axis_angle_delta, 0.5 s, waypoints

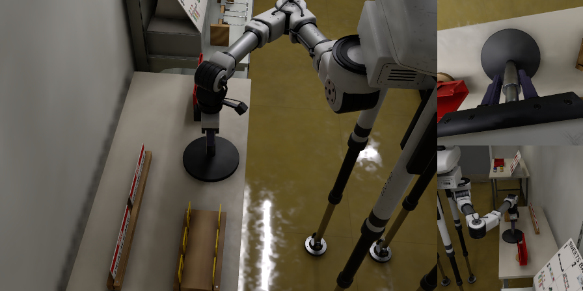R 578 -40 863, 0 1 -100, -7 100 1, 35. Base. Camera 508 808 1845, 4 -64 -77, -100 -6 1

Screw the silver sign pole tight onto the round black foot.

position: 0.0 0.1 0.0; rotation: 0.00 0.00 1.00 62.6
